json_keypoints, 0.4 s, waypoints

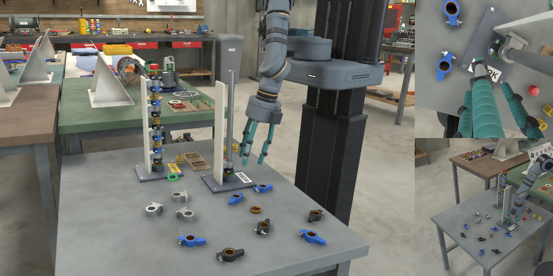R 441 147 87, 18 -10 -98, 87 -45 21, 61. Base. Camera 1078 986 529, -47 -82 -34, -87 49 1
{"arm": {"points": [419.6, 158.6, 204.1, 406.3, 165.2, 78.3, 476.4, 128.6, 94.9]}, "base": [0.0, 0.0, 0.000]}

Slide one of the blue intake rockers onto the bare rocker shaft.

{"arm": {"points": [433.3, 212.1, 189.8, 415.4, 253.0, 65.6, 457.8, 151.8, 74.9]}}
